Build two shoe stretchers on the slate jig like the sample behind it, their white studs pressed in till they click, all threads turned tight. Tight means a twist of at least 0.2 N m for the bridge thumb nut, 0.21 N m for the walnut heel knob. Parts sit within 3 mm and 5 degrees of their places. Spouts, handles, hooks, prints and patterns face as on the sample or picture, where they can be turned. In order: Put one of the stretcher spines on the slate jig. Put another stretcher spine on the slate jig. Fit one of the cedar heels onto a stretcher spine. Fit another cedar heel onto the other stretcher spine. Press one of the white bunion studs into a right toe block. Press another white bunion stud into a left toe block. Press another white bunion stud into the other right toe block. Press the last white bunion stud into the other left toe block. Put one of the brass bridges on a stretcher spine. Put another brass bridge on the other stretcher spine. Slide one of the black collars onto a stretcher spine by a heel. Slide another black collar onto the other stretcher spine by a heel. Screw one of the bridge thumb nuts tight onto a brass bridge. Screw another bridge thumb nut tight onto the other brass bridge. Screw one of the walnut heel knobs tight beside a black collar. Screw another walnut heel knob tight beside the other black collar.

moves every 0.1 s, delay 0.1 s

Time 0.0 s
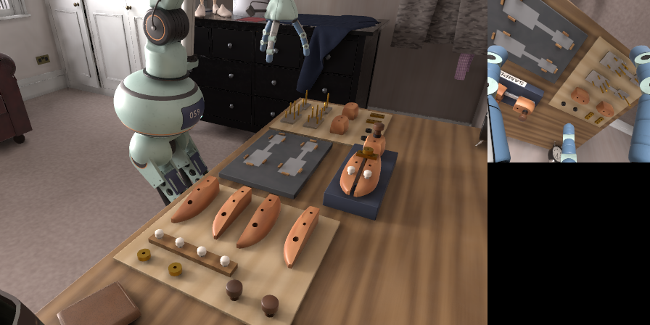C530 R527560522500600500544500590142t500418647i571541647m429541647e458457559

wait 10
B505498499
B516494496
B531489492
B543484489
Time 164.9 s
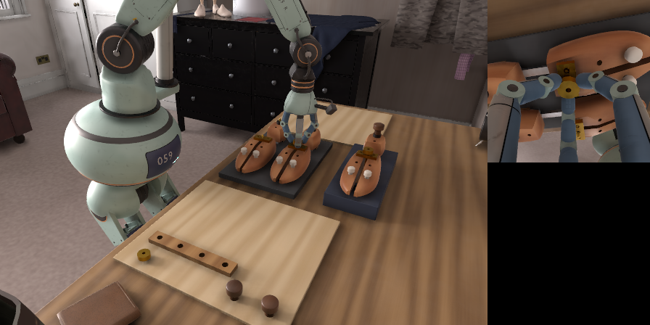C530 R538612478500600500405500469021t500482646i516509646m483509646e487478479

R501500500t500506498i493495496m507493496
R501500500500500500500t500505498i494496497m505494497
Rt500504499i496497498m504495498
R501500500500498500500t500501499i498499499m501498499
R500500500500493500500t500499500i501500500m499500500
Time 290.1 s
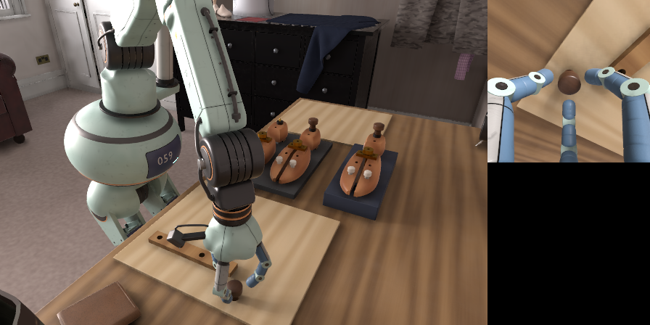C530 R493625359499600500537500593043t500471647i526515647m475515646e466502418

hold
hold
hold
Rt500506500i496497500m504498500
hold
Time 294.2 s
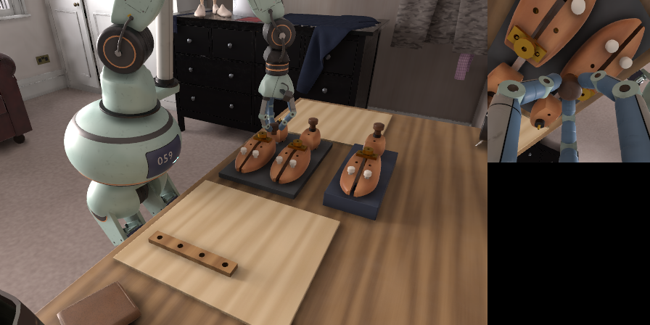C530 R522602486500600499403500525025t500482646i518511646m481511646e472467482

R510494548501483500500
R510494548501483500500
R510495547501482500500
R509497544501482500500
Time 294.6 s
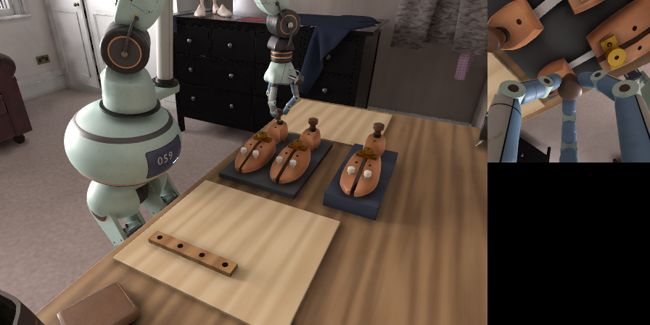C530 R527600508500600499400500498025t500482647i518510646m481511646e474468490

R508502533501485500500
R504510518501489500500
R502512506501494500500
hold
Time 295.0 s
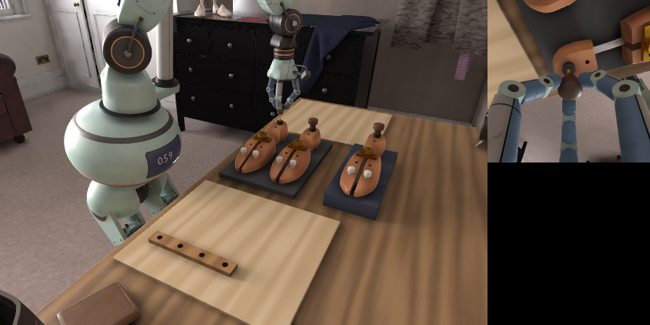C530 R530602520500600500402500478025t500482647i518510647m482511646e478471497

R500501500
hold
hold
R500504500i491496497m508496497
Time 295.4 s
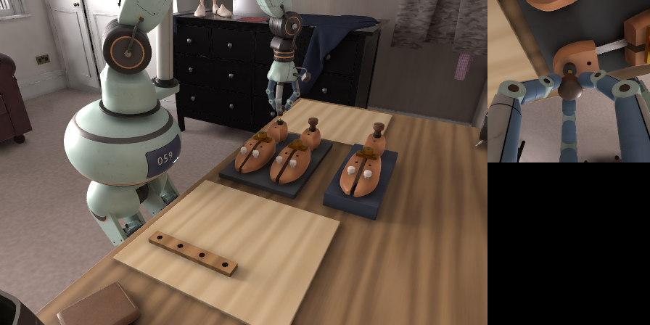C530 R530603520500600500403500477025t500482647i518510647m482511646e479472498

R500507500
R500508500
R500507499
R500506499
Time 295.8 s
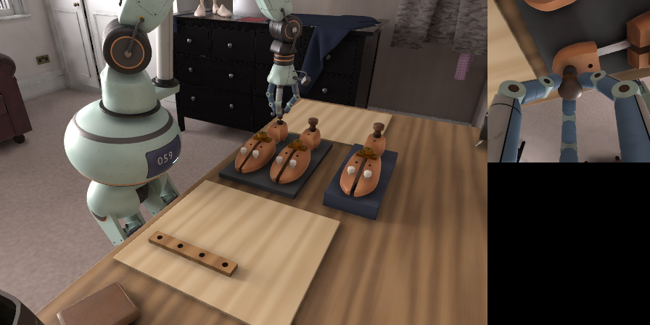C530 R530606520500600500403500477025t500482646i518511647m481511646e481473498

R500505500
hold
hold
R500501500500523500500
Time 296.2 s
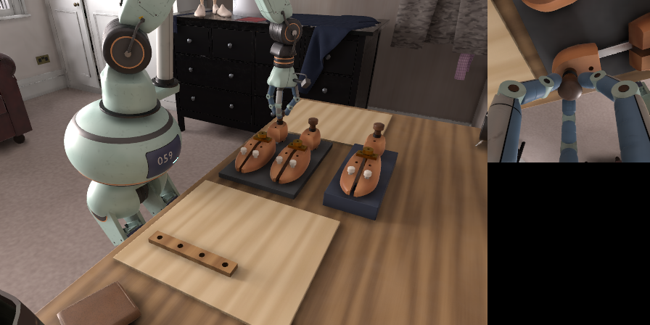C530 R530607520500600500403500477025t500482647i518511647m481511646e482474498

R500501500500546500500
R499501499500554500500
R499501500500555500500
R499501500500555500500
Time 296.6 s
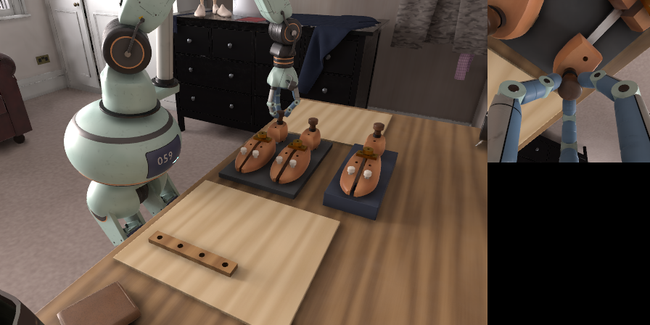C530 R530607520500600500409500541025t500482647i518510647m482511646e482474498

R499501500500556500500
R500501500500555500500
R500501500500556500500i491497496m507495497
R500501501500556500500
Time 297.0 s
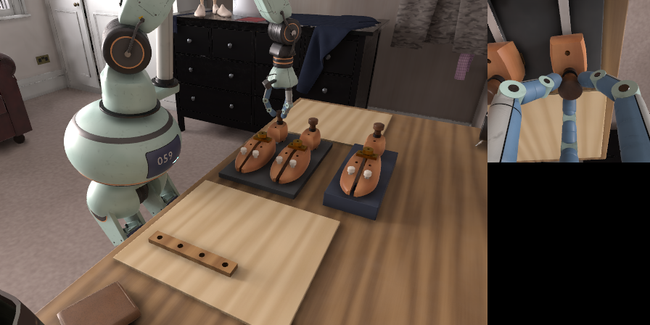C530 R530607519501600500469501595025t500482647i519510647m482512646e482474498

R500501501500555500500
R500501501500554500500
R500501501501556500500
R500501501501556500500
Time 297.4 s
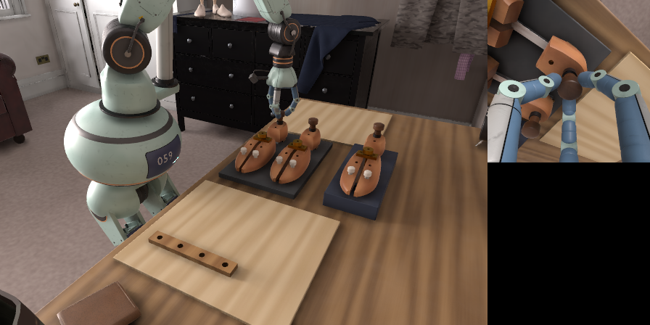C530 R529607520500600499550500587025t500481647i518510647m482511646e482474499

R500501501500555500500
R501501501500555500500
R501501501500555500500
R501501501500556500500
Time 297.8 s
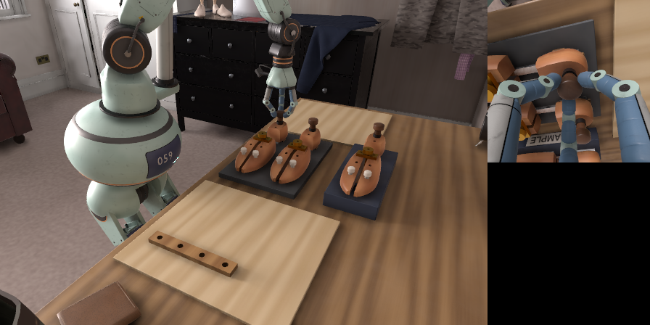C530 R529607520500600500597500522025t500481647i518510646m482511646e482474499

R501501501500556500500
R501501501500555500500
R501501500500555499500
R501501500500555499500
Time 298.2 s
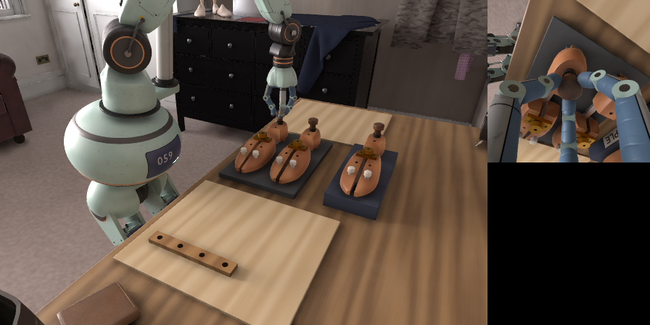C530 R529607520500600499581500442025t500481647i518510646m482511646e482474499

R501501500501555500500
R502501500501555500500
R501501500500554500500
R501501499500555500500
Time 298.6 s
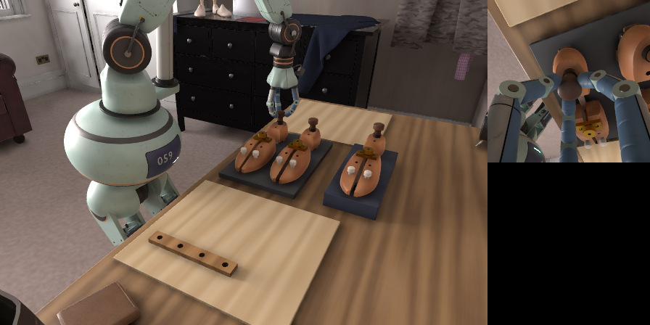C530 R530608520500600500511500401025t500482647i518510646m481511646e482474499

R501501499500555500500
R501501499500555500500
R501501499500550500500
R500501499499532500500
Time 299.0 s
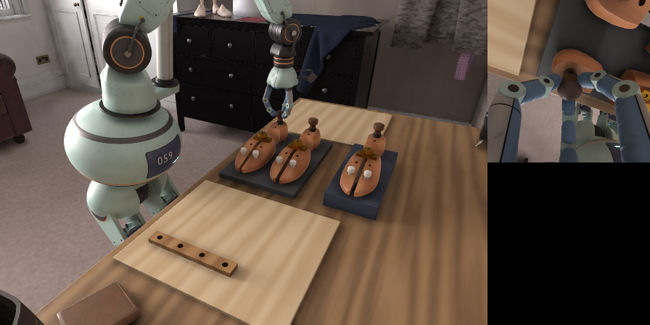C530 R530608520500600501435501424025t500482647i518511646m481511646e482474499

hold
R500501500500501500500
hold
hold
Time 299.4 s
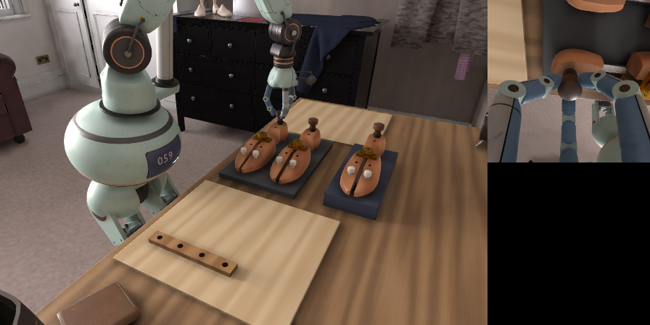C530 R530608520500600500422500438025t500482647i518511646m481511646e482474499

R500501500500498500500t500505498i493498497m506496497
R500501500500493500500t500502499i498499499m502499499
R500501500500475500500t500499500i501500500m499501500
R499501500500457501500t500497500i503501500m498502500
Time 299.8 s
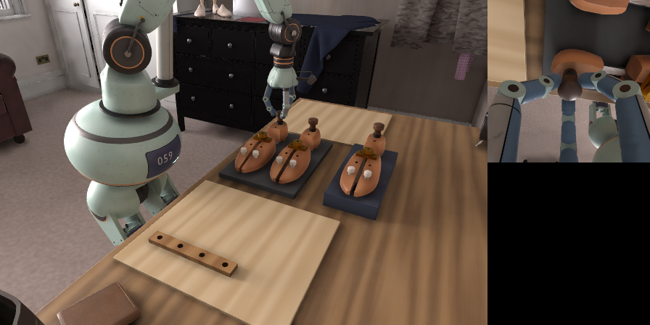C530 R530608520501600500428501431026t500481647i518511646m480511646e482474499

R499500500500450500500t500495500i505502500m496503500
R500500500500448500500t500491500i506503500m495503500
R500500500500449500500t500494500i503502500m498501500
R500500500500450500500
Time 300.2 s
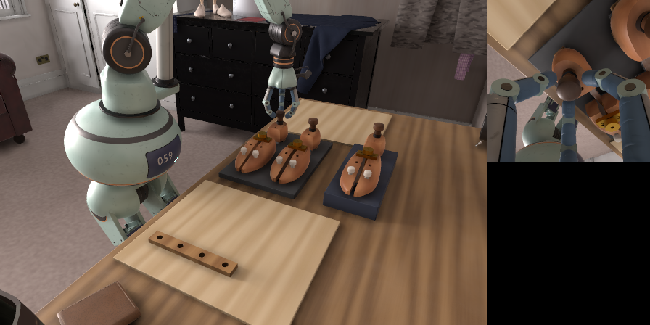C530 R530608520500600500495500400038t500474647i523514646m476514646e482475499

R499500500500449500500
R499500500500448500500
R500500500500448500500
R500500500500450500500
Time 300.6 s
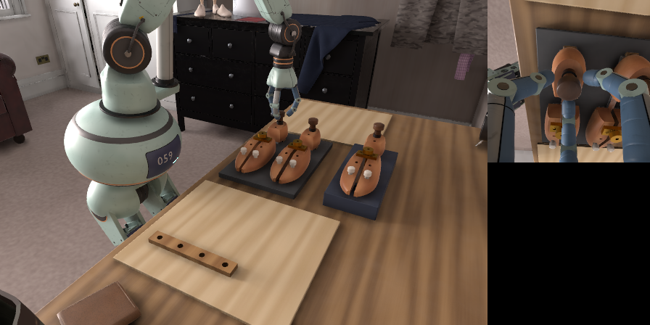C530 R529608520500600500566500425039t500472647i524514646m476514646e482474499

R500500500500448500500
R499500499500449500500
R499500499500450500500
R500500500500448500500
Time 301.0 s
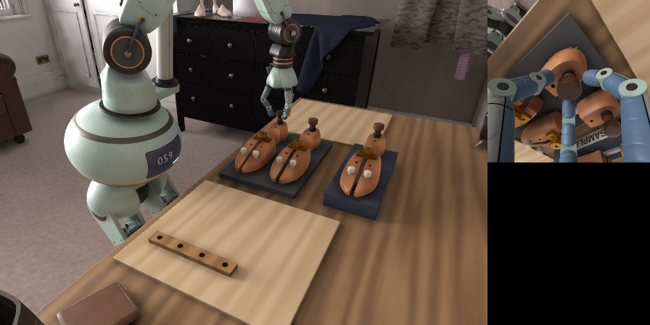C530 R529608520500600500600500493039t500472647i524514646m476514646e482474499

R500500500500448500500
R500500499500449500500
R500500499500449500500
R500500500499449500500
